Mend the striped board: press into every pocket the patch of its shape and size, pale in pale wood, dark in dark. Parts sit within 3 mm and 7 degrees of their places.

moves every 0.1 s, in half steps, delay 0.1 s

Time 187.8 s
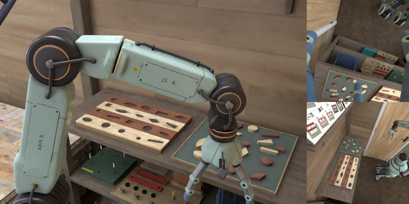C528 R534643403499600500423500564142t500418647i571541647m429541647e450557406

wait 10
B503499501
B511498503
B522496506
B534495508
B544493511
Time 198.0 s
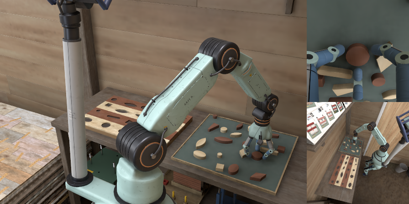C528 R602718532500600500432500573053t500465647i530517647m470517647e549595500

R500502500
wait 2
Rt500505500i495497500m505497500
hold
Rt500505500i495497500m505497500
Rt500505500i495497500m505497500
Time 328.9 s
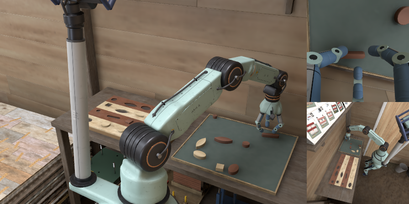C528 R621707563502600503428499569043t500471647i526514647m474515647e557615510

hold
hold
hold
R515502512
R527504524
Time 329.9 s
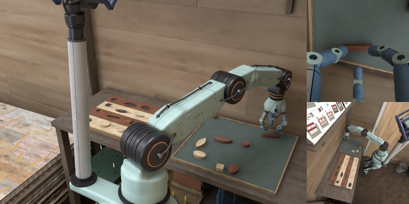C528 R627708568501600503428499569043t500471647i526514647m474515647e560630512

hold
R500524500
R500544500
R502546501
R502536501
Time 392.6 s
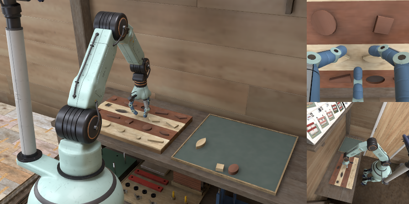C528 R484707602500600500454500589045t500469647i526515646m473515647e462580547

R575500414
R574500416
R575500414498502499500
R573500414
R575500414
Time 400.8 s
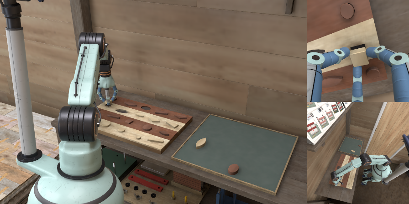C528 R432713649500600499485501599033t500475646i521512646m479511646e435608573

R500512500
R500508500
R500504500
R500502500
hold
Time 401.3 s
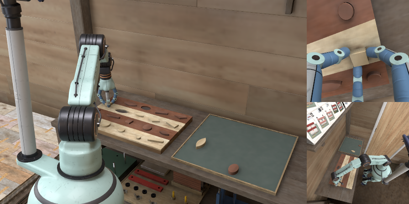C528 R432715649500600500485500599033t500475646i522512646m479512646e435609574

hold
Rt500502499i498499499m502499499
Rt500499500i499500500m501500500
Rt500498500i502501500m498501500
Rt500496500i503502500m496502500
Rt500497500m497502500
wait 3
R500496500
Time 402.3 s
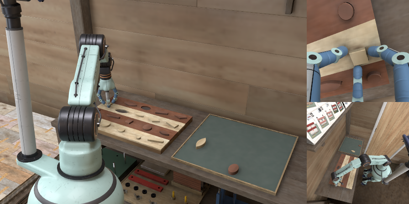C528 R432715649500600500485500599041t500471647i524514646m476513646e435609574

R500488500
R497484497m499501500
R489484493
R481490487
R472498482
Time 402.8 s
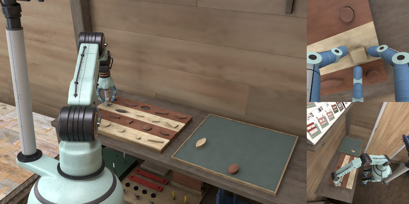C528 R430712647500600500485500599042t500471647i524514646m475514647e434606572

R474504483i501500500
R484508490
R495510497
R498508499
R500506500
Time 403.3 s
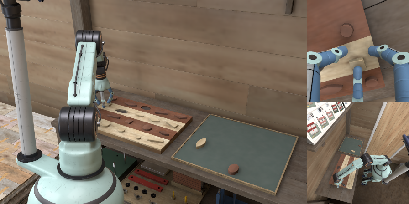C528 R427713645501600500485500599042t500471647i525514646m475514646e432604572

R500506500
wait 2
R503492497t500495500i504503500m494504501
R511478490498502501500m493505501
R531470477499504502500m495503501
R552476462500506500500m499501500
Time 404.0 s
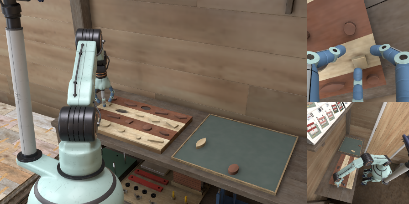C528 R430710643500600500487500599052t500467647i529517646m470518647e434600569

R572484449500506500500m501499500
R582490441500506500500
R590494435500506500500
R590498433498506499500
R587500436498504499500
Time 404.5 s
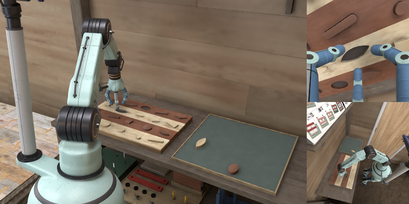C528 R452707627500600500492500600052t500466647i529517647m471517647e446588560

R589500437498506499500
R587500436498506499500
R588500434498506499500
R588500434500506500500
R590500433501506498500
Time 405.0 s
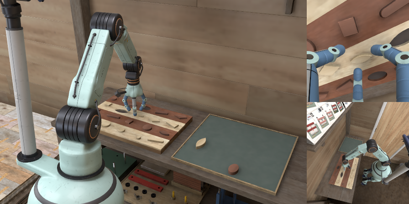C528 R475707609499600500497500600052t500466647i529517647m471517647e457582551

R590500435499506498500
R590500435498506499500
R590500435498506499500
R590500435
R587500436501504498500
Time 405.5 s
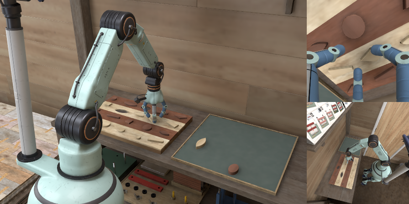C528 R500707591499600500502500600052t500466647i529517647m471517647e468580543

R590500435501506498500
R588500434498506499500
R590500433498506499500
R590500435498506499500
R590500435499506498500
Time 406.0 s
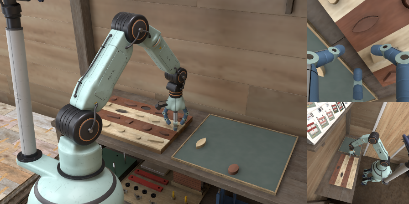C528 R524707574499600500508500600052t500466647i529517647m471517647e480581535

R587500436501506498500
R587502436500506500500
R575512445498506499500
R557522457499506498500
R536530472
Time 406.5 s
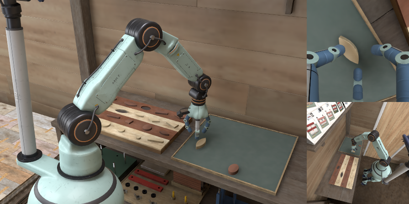C528 R544710558499600500513500599052t500466647i529517646m471517647e491586528

R521532485
R508532494500502500500
R502530499
R500524500
R499518502
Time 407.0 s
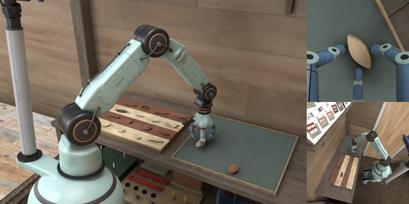C528 R547718556499600500514500599052t500466647i529517646m471517647e495591529

hold
R500502500
hold
hold
Rt500506500i495497500m505497500
Rt500510500i491495500
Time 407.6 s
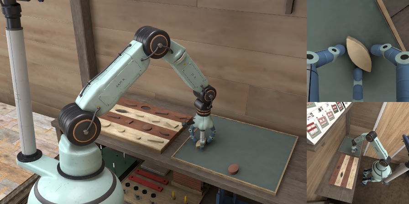C528 R547719556499600500514500599050t500468647i528517647m472516647e496592530

Rt500505500i496497500m505497500
Rt500505500i496497500m505497500
Rt500502499i498498499m502499499
Rt500504498i495497498m504498498
R500498500i494497498
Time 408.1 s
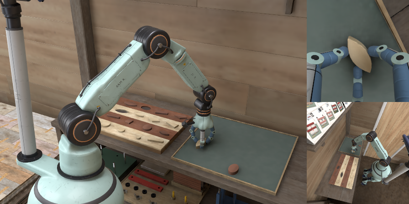C528 R547719556499600500514500599039t500474646i524514647m476514647e496591530

R500484500t500503499
R498468501i495497498
R487458509500508500500m504500499
R472458519500516500500
R455466536500522500500
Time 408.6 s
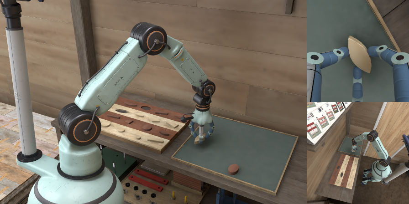C528 R543710559500600500522500598038t500475646i524514647m476513646e491586529

R440476548500528500500
R427488557500530500500
R419496561499530502500
R417500565499530502500
R419500563500530500500
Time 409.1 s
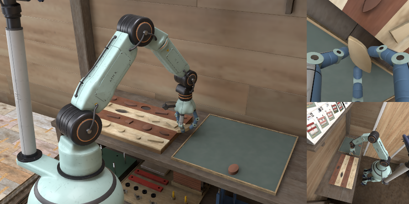C528 R525707574500600499546501589038t500475646i524514647m476513646e480581535

R417500563502530501500
R417500563501530502500
R417500563499530502500
R417500565500530500500
R417500565502530501500
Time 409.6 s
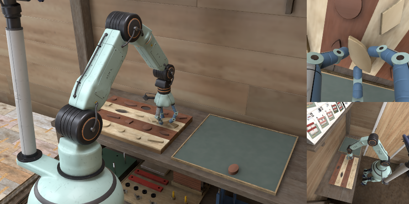C528 R502707591501600499569500572038t500475646i524514647m476513646e469580543

R419500563501530502500
R419500563501530502500i495496498m503501499
R417500563502530501500
R415500562500530500500
R415500564500530500500
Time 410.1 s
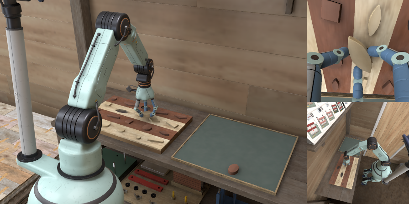C528 R480707608501600499587500550038t500475646i524514647m476514646e459583551

R419502563502530501500
R417500565501530502500
R417500563501530502500
R419500561502530501500
R438500548502526501500
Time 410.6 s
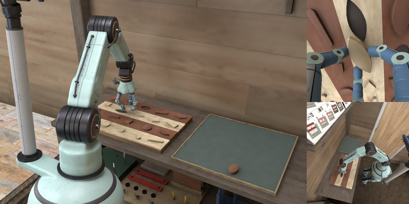C528 R457708625501600499597499524038t500475646i524514647m476514646e448589560

R458500534502522501500
R479500517
R493500504500504500500
hold
hold
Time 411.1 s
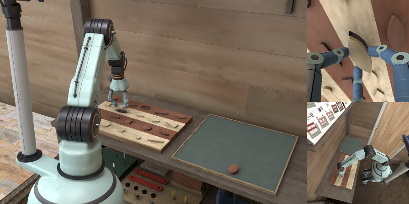C528 R451707630501600500599499513038t500475646i524514647m476514646e445591562

R500512500499494502500
R500526500500490500500
R500530500500492500500
R500524500
R500516500
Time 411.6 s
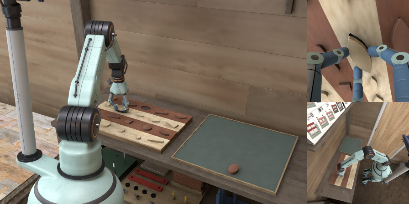C528 R451713630500600499598500518038t500475646i524514647m476514646e445594564

R500512500
R500510500
R500508500
hold
R501502498
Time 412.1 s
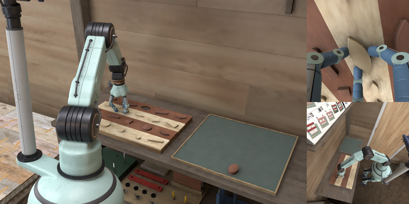C528 R451715630500600499598500518038t500475646i524514647m476514646e446595565

hold
Ri494497498m503500500
Rt500501500i495498499m502500500
Ri498499500m501500500
Rt500499500i501501500m499501500
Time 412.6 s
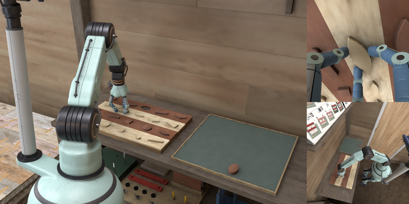C528 R451715630500600500598500518038t500474646i525514647m476514646e446595565

Rt500497500i503502500m497502500
Rt500496500i504502500m497502500
hold
Rm498501500
Rm498501500
R499500502
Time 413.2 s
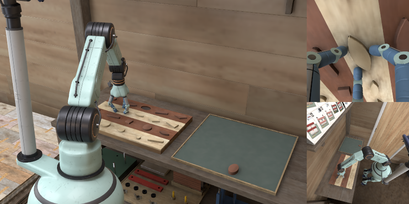C528 R451715630500600499598500518046t500470646i527515646m473516646e446595565

R499492502i502501501
R499484502m501499500
R494482507t500498500i499500500m501500500
R487488517
R480496530
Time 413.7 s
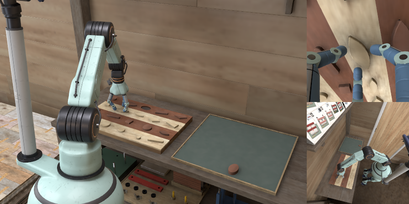C528 R450712632500600499598500518048t500469646i528516647m473516646e445594565

R476500537m499500500
R483506526
R493510512
R499510504
R500506500
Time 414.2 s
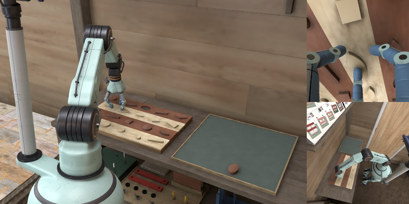C528 R447713637501600499598500518048t500468646i528516647m472516646e443599568

R500506500
Rm500501501
hold
Rm500501502
R500504500t500496500i503502500m497502502
R503492497m497503502
R511478489m496503502
R528472472502498501500m498502500
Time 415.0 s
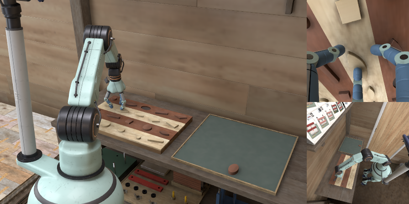C528 R447712637501600499598499518054t500465646i530517647m470518647e443597567

R547474455502496501500m500500499
R565484436500496500500
R576492425498496499500
R579496422498496499500
R579498422500496500500
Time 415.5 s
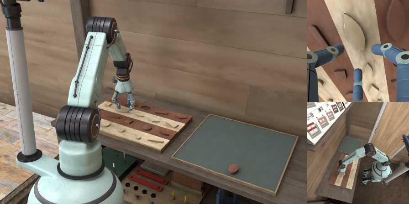C528 R463707621500600500598500522055t500464646i531518647m470518647e452586556

R579500422500496500500
R579500420498496499500
R579500422498496499500
R579500422498496499500
R581500420498496499500
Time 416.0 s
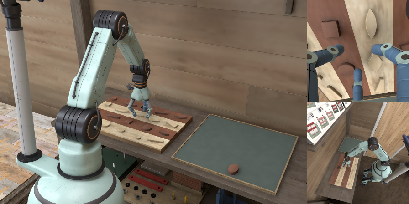C528 R484707600500600500597500525055t500464646i531518647m470518647e462579546

R581500420498496499500
R579500422498496499500
R579500422499496498500
R579500422501496498500
R579500420500496500500
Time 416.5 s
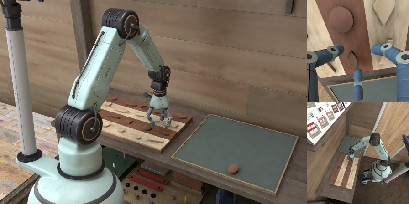C528 R506707578500600500596500529055t500464646i531518647m470518647e472576535

R579500422498496499500
R579500422498496499500
R579500422498496499500
R579500422499496498500
R579500422499494498500
